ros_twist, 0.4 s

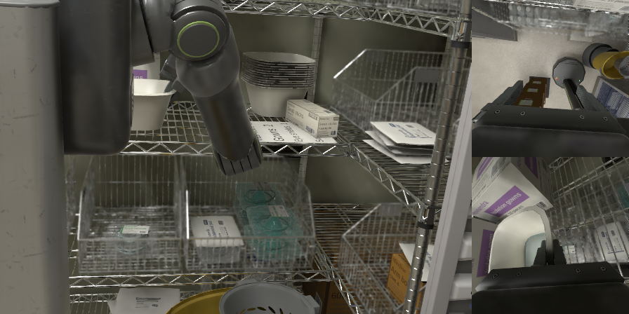R 635 -223 1108, 62 35 -70, -4 -88 -48, 11. L 311 321 1286, 0 0 -100, 0 -100 0, 110. Camera -743 -169 1408, 93 -16 -32, -15 -99 6

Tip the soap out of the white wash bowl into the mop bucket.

right_twist: {linear: {x: -0.217, y: -0.033, z: -0.002}, angular: {x: 0.01, y: 0.00, z: 0.22}}
right_gripper: {position: 0.000}
left_twist: {linear: {x: 0.000, y: 0.000, z: 0.000}, angular: {x: 0.00, y: 0.00, z: 0.00}}
left_gripper: {position: 0.110}
